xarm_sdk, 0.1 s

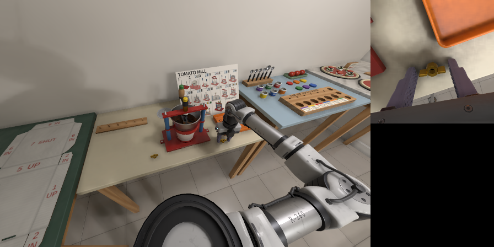R 675 -187 17, 0 0 -100, 19 -98 0, 48. Camera 251 4 568, 70 4 -71, 5 -100 0
arm.set_servo_cartesian([675.3, -186.7, 16.9, 179.9, -0.2, 10.9])
arm.set_gripper_position(369)

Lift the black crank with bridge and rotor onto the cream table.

arm.set_servo_cartesian([675.3, -186.7, 29.9, 179.9, -0.3, 10.9])
